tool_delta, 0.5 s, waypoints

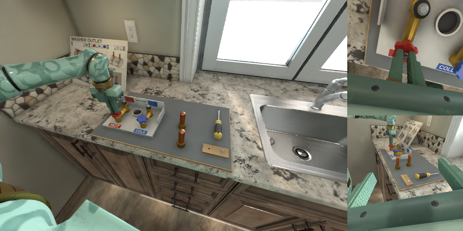R 376 207 64, -77 7 64, 59 -31 75, 110. L -263 381 433, 0 100 0, 98 0 -19, 9. Base. Camera 473, 0 69 72, 100 0 0

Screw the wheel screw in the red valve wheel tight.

R500500500 L500500500500500623491 B500500500
